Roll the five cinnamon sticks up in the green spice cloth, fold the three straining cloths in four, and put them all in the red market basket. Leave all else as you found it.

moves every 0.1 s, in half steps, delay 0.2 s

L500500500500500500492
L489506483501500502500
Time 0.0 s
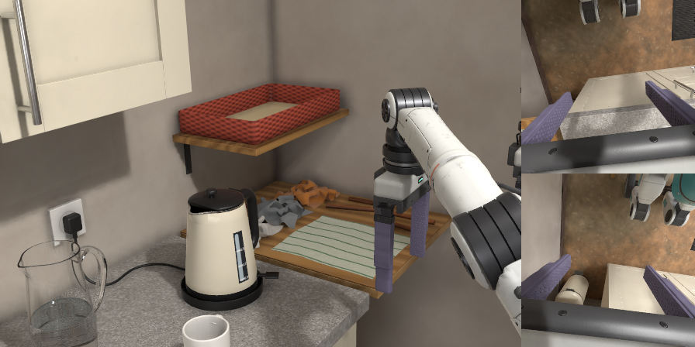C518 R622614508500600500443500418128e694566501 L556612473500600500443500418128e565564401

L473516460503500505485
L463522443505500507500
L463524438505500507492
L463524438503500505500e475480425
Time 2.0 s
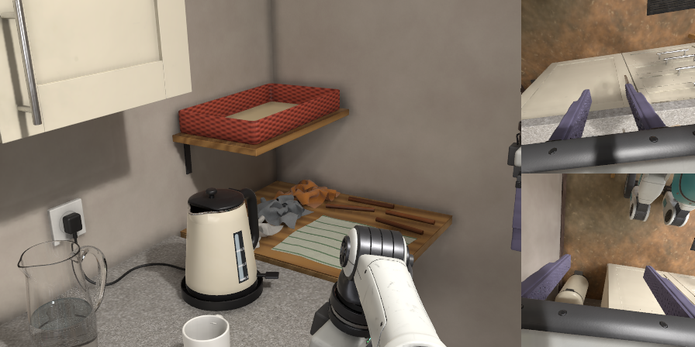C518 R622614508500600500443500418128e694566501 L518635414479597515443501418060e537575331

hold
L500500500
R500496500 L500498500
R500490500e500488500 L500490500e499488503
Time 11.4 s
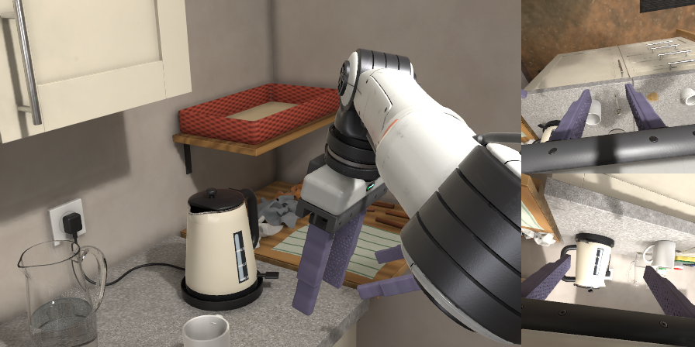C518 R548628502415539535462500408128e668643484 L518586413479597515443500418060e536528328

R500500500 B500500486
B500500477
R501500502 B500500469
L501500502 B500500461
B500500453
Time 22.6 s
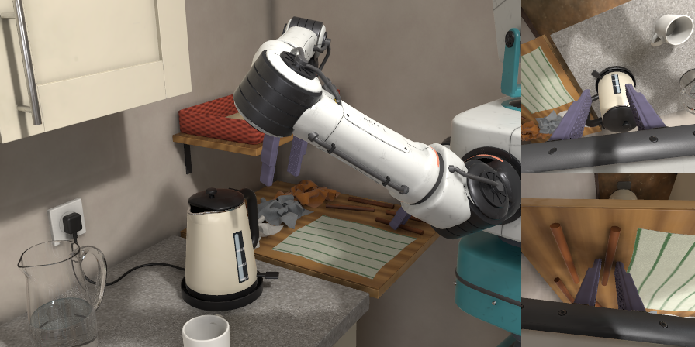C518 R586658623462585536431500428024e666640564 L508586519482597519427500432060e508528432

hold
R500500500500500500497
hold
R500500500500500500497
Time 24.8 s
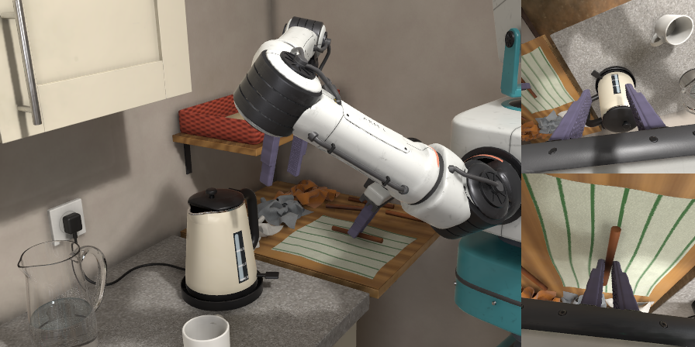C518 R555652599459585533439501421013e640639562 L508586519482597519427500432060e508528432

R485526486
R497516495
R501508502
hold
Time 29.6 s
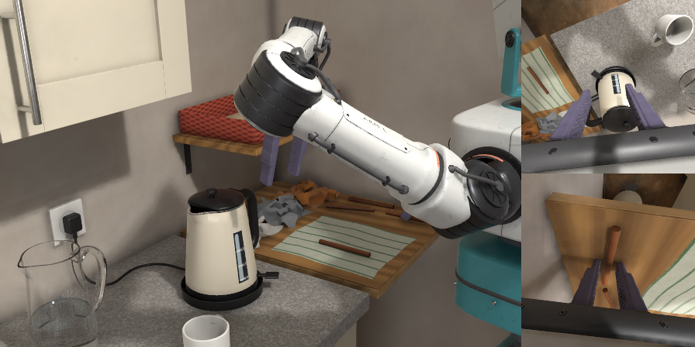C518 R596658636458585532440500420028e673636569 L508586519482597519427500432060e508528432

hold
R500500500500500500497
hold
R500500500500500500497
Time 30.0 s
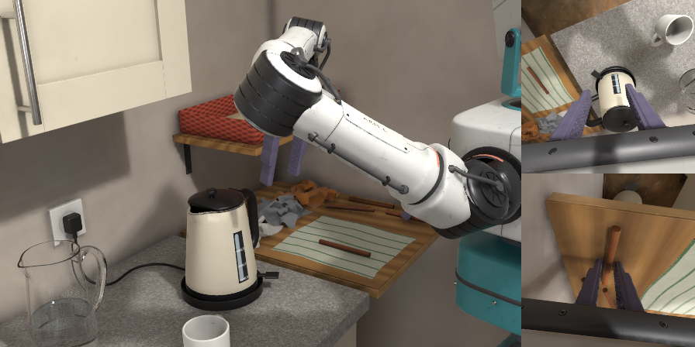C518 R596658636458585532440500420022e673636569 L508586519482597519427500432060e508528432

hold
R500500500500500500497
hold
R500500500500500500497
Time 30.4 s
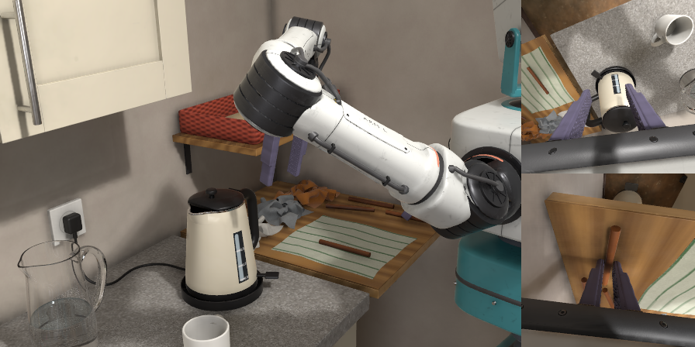C518 R596658636458585532440500420016e673636569 L508586519482597519427500432060e508528432

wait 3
R492474491
R482454481
R467466469
R453490459
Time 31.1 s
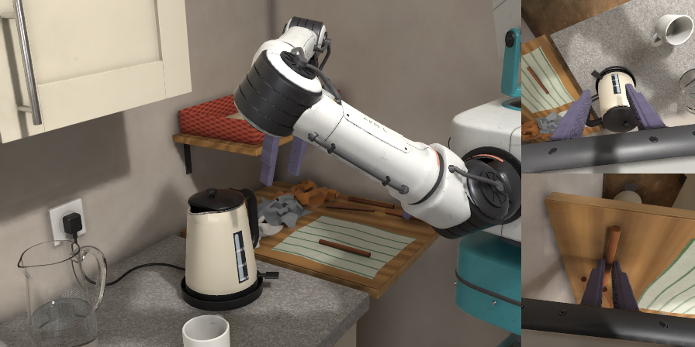C518 R596656636458585532440500420013e672636570 L509586519482597519427500432060e508528432

R441500453
R436502449
R434502446
R431502445
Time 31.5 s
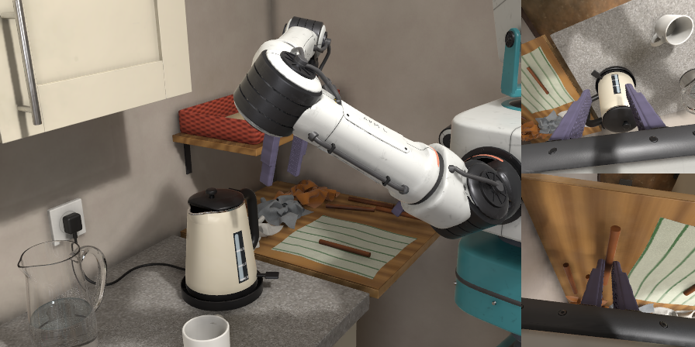C518 R586652627458585532440500420013e665637570 L508586519482597519427500432060e508528432

R430502444
R430502444
R433502444
R435502447
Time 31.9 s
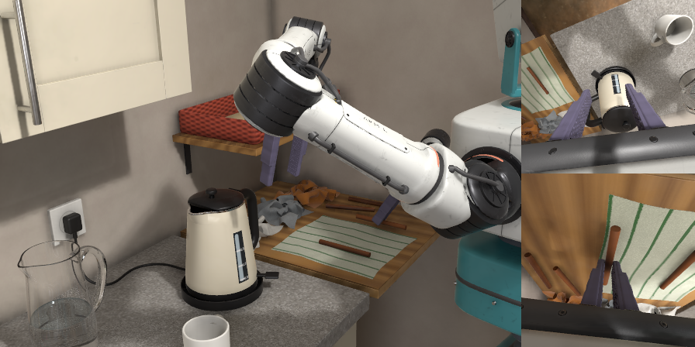C518 R571652615458585532440500420013e655639567 L508586519482597519427500432060e508528432

R440502451
R447504454
R460514462
R474524472
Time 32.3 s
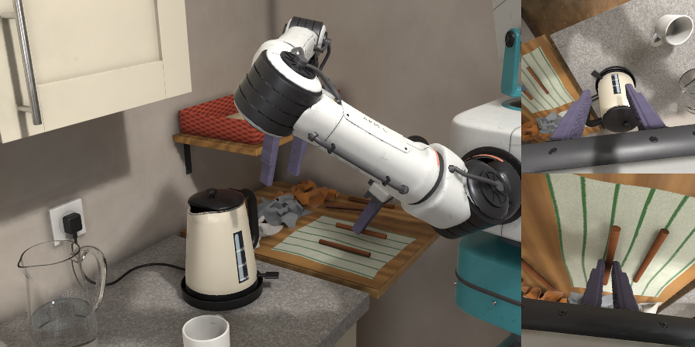C518 R556653604458585532440500420013e643639564 L508586519482597519427500432060e508528432

R488522486
R497514495
hold
hold
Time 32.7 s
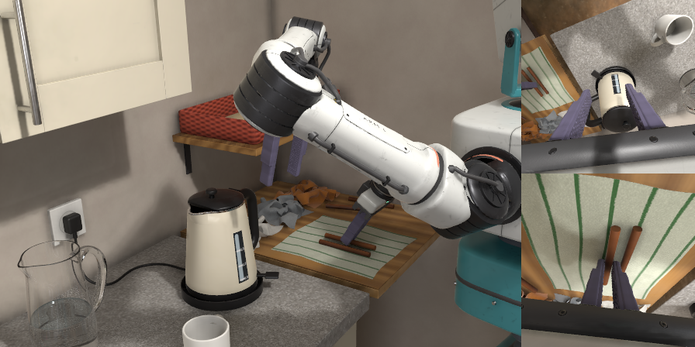C518 R550656598458585532440500420013e640640560 L508586519482597519427500432060e508528432

hold
R500500500500500500505
hold
hold
hold
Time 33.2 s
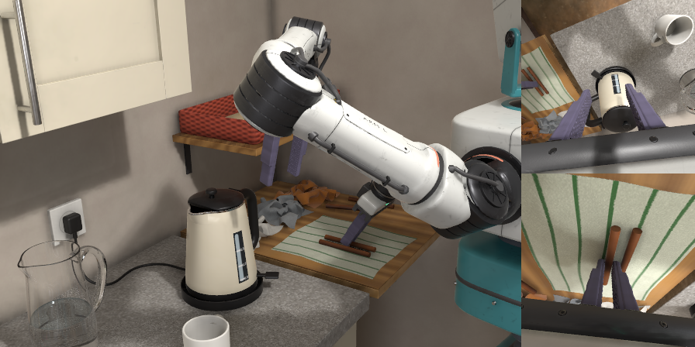C518 R550658597458585532440500420013e640640560 L508586519482597519427500432060e508528432

hold
hold
R501476502
R502454506500498500503
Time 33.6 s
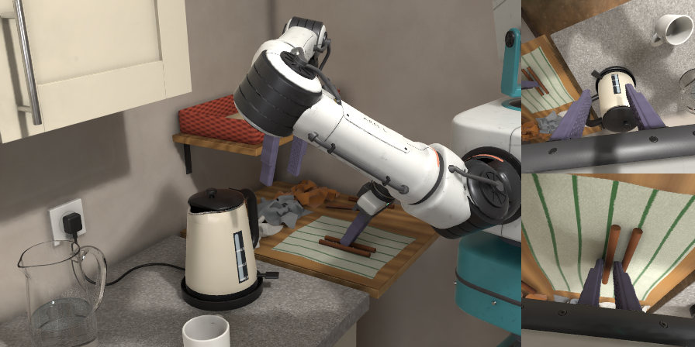C518 R550658597458585532440500420018e640640560 L508586519482597519427500432060e508528432

R503464522499496498500
R505488543499496498506
R506500562499494498500
R506500569499494498509
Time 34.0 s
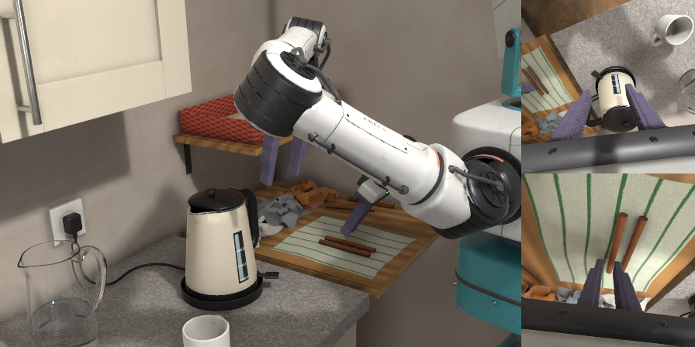C518 R550651601458585531441500419018e638638563 L508586519482597519427500432060e508528432

R507500578500494500500
R508500582500494500503
R510500585500494500500
R508498586500494500503
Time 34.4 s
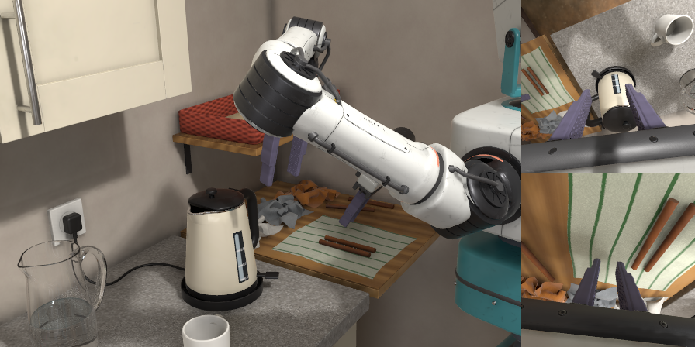C518 R552651617457586528445500416030e639634570 L508586519482597519427500432060e508528432

R508498586502494499500
R509498588502494499503
R510500583499494498500
R510500575499494498504
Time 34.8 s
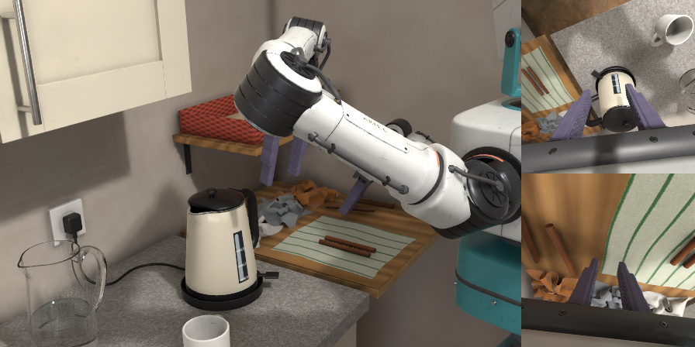C518 R554651636456586526449500414036e639627579 L508586519482597519427500432060e508528432

R509498566500494500500
R511502558502494499500
R511520541
R510538522
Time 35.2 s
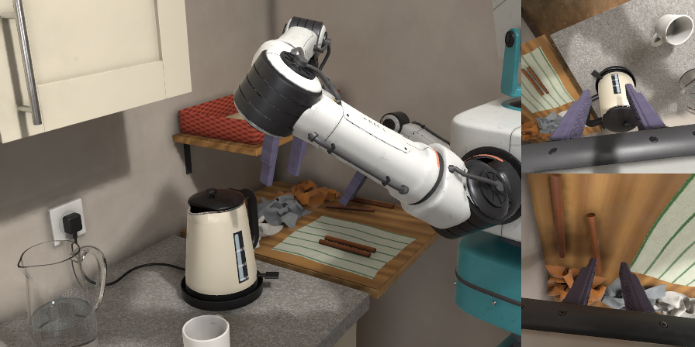C518 R556651650456587523453499412040e637618587 L508586519482597519427500432060e508528432

R507536510
R502524503501500502500
hold
hold
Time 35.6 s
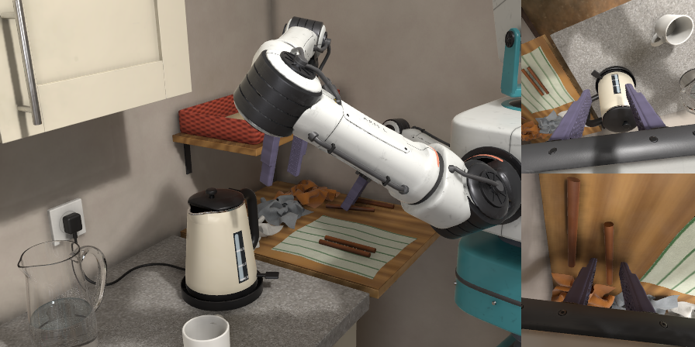C518 R558657657456587523455500411040e637617588 L508586519482597519427500432060e508528432

hold
R502502499500500500497
hold
R500500500
hold
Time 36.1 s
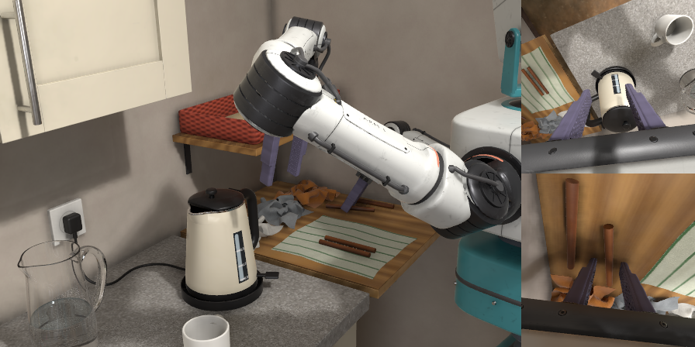C518 R558658657455587523455500411040e638618588 L508586519482597519427500432060e508528432

hold
R499500498499500498497
hold
R500500500500500500497
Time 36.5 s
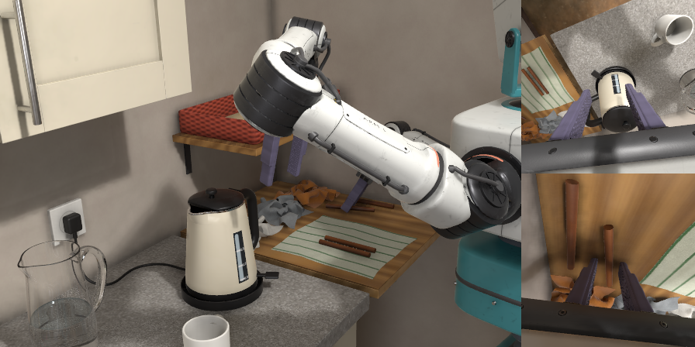C518 R558658657455587523455500411037e638618588 L508586519482597519427500432060e508528432

hold
R501500502500500500497
hold
R500500500500500500497
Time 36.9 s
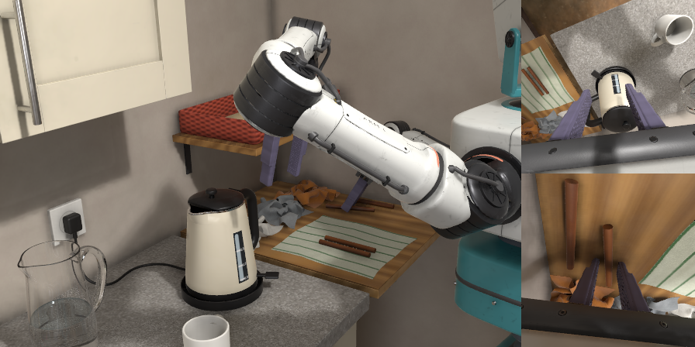C518 R558658656456587522455500411031e637618588 L508586519482597519427500432060e508528432

hold
R500500500500500500497
hold
R500500500500500500497
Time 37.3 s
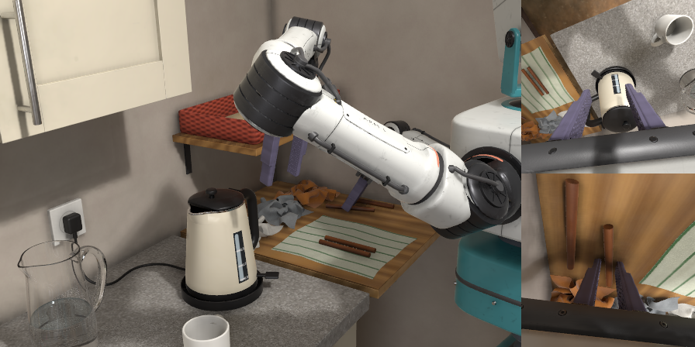C518 R558658656456587522455500411025e637617588 L508586519482597519427500432060e508528432

hold
R500500500500500500497
hold
R500500500500500500497
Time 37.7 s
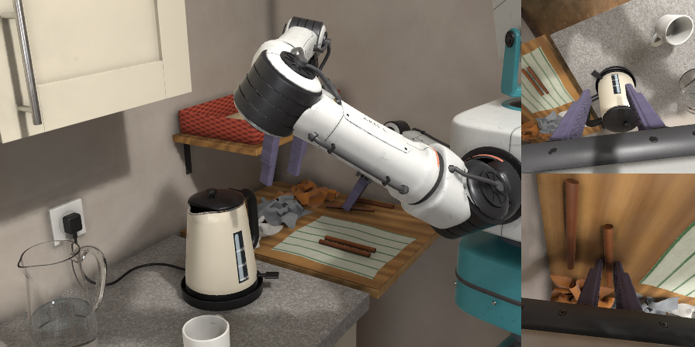C518 R558658657456587522455500411019e637617588 L508586519482597519427500432060e508528432

hold
R500500500500500500497
hold
hold
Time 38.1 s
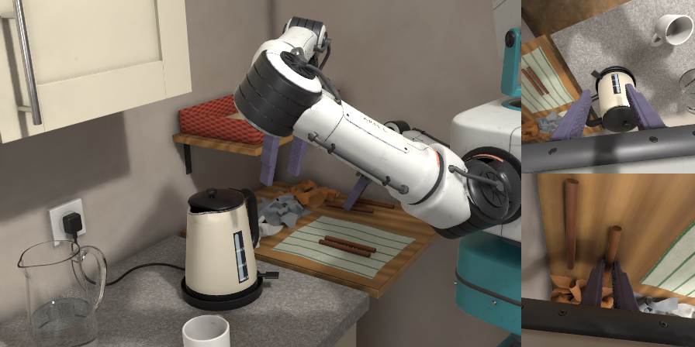C518 R558658657456587522455500411014e637617588 L508586519482597519427500432060e508528432

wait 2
R492476491
R484454480
R484462462500504500500
R488484447500506500500
R490498436500506500500
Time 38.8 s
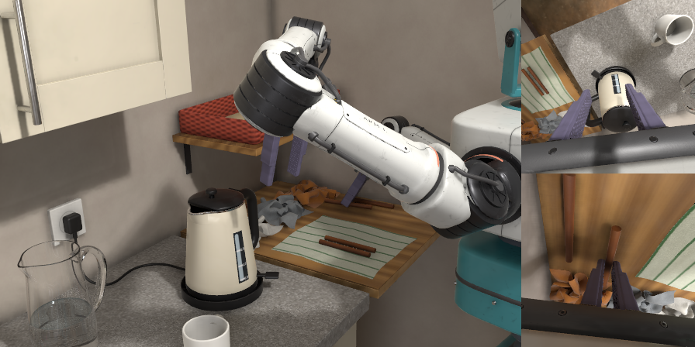C518 R557655655456587522455500411013e636617588 L509586519482597519427500432060e508528432

R493498430500506500500
R496498423500506500500
R496498420500506500500
R495500419497506499500
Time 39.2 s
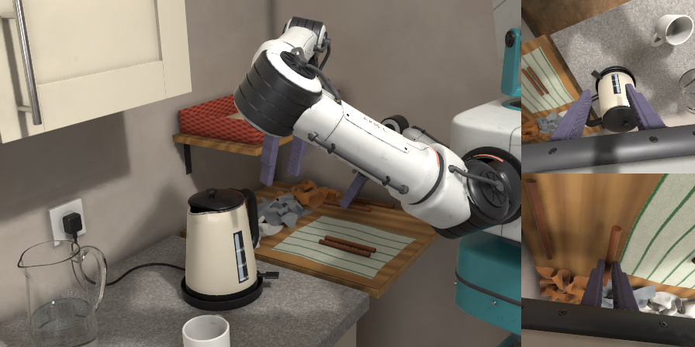C518 R554651641457587525451501413013e638623583 L508586519482597519427500432060e508528432

R497498417497506499500e496530459
R497498417500506500500
R495500419500506500500
R493500422499506498500
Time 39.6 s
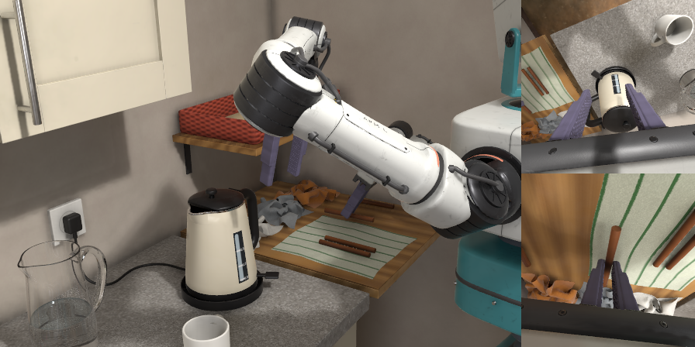C518 R553651623458587527446500416013e639631575 L508586519482597519427500432060e508528432

R492498425499506498500
R493500432500506500500
R488502440500506500500
R483512454
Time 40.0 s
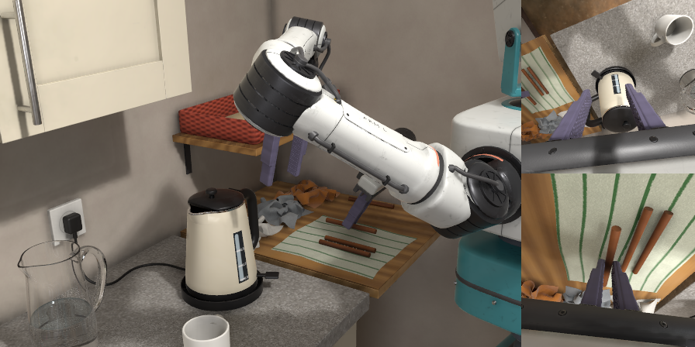C518 R552650605460587529442501419013e637635566 L508586519482597519427500432060e508528432

R480522470
R487522485
R495514496
R500508500
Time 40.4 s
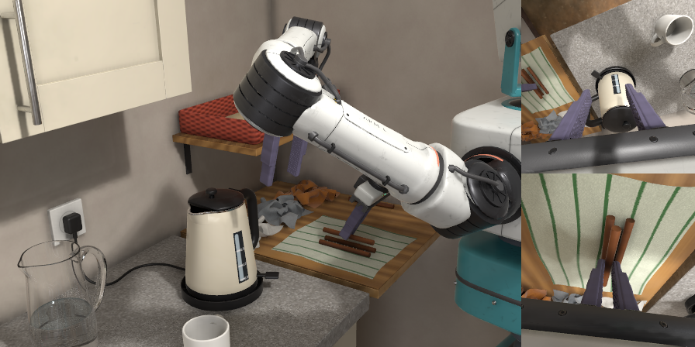C518 R549652596460587531440501420013e635638561 L508586519482597519427500432060e508528432

hold
hold
hold
R501500502500500500507
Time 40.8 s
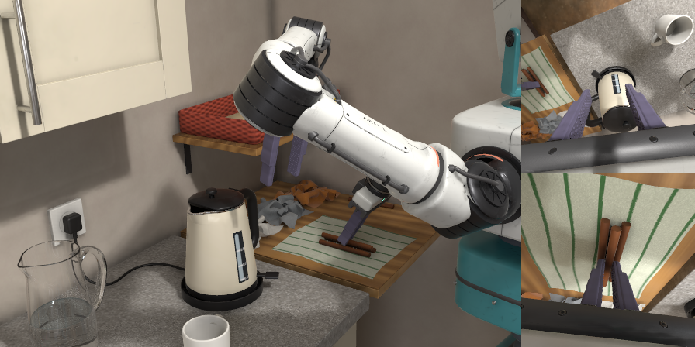C518 R548655594460587530440501420013e635638560 L508586519482597519427500432060e508528432

hold
hold
hold
hold
hold
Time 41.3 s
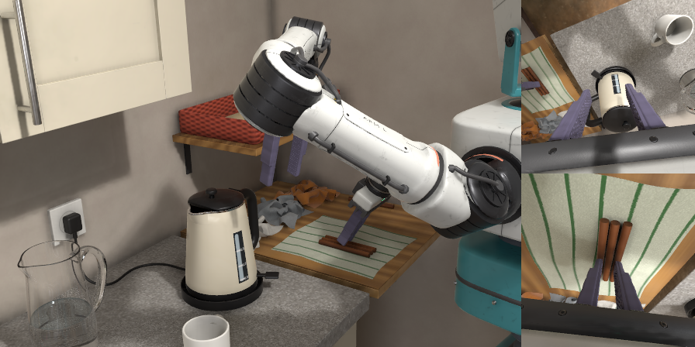C518 R548655595460587530440500420020e636638560 L508586519482597519427500432060e508528432

R502480503
R505464511500500500513
R510472529501502502500
R515492550501504502524
R518500565501506502500
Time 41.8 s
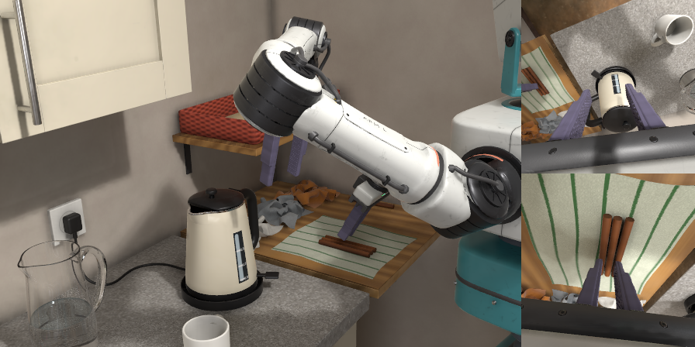C518 R549651596460587530440501420020e634637562 L508586519482597519427500432060e508528432

R520500571502506503511
R520500579502504503500
R521500585502504503511
R522500589502506503500
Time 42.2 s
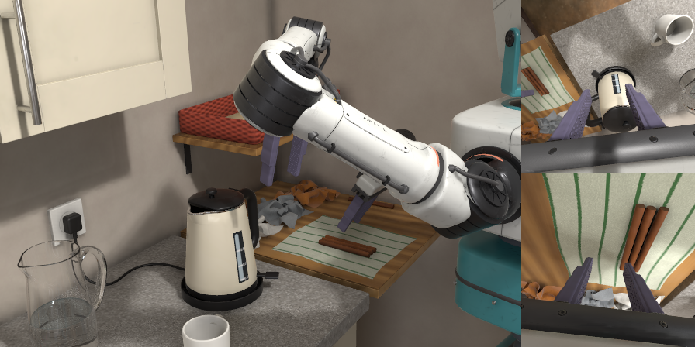C518 R553650609460586533437500422056e637636566 L508586519482597519427500432060e508528432

R522500589502506503511
R522500589504506502500
R525498590504506502511
R524498585502506503500
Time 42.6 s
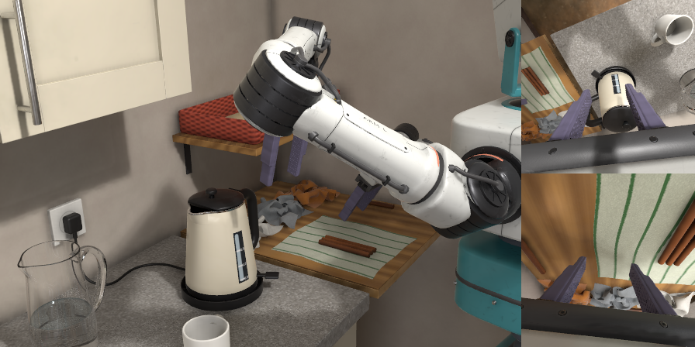C518 R557650628459584535434500425078e640632573 L508586519482597519427500432060e508528432

R524498581502506503511
R524500574504504502500
R523502566504504502500
R521508549
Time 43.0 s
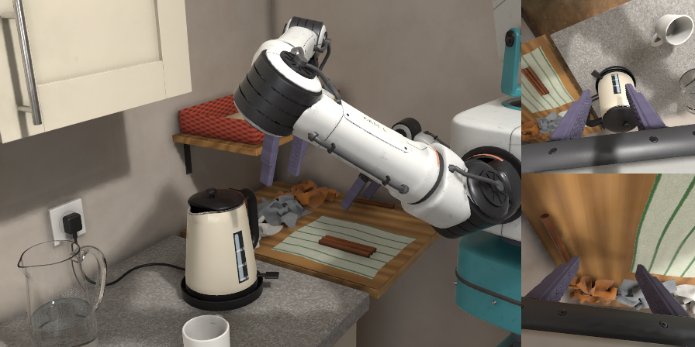C518 R563650647459583538431500428100e642628580 L508586519482597519427500432060e508528432

R518514534
R511526517
R505532504
R499530498
